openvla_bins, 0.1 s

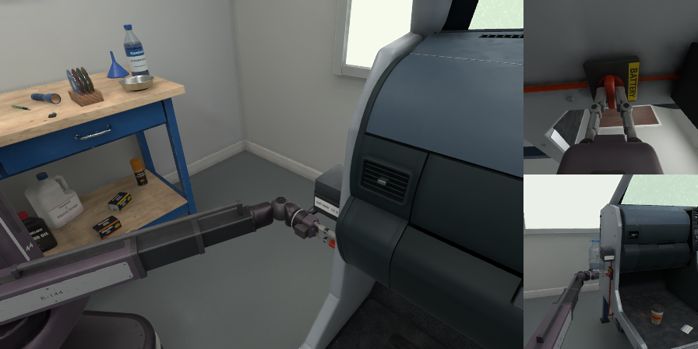R 196 176 786, 69 35 -63, -9 -82 -56, 12. Camera 1270, -5 -84 -54

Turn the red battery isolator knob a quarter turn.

128 128 128 129 128 128 130
